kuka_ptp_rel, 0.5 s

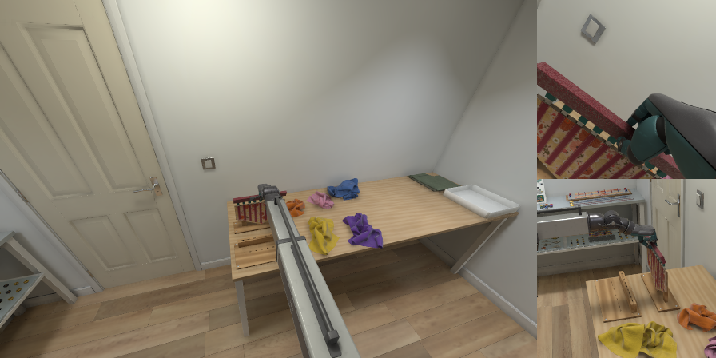R joints 2 90 191 1 -33 0, 896 -10 1047, 35 0 -94, 93 -3 35, 0, tips 15 37 121, 16 62 122, 7 32 70, -8 29 64, -17 31 57. Torso joints 690. Base. Camera 42 150 1694, 83 -20 -51, -23 -97 0

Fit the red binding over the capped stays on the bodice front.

PTP_REL {A1 -0.20, A2 -0.91, A3 1.5, A4 -1.08, A5 1.00, A6 1.09}
SET_thumb({thumb_x 1.6, thumb_y -0.3, thumb_z 0.5})
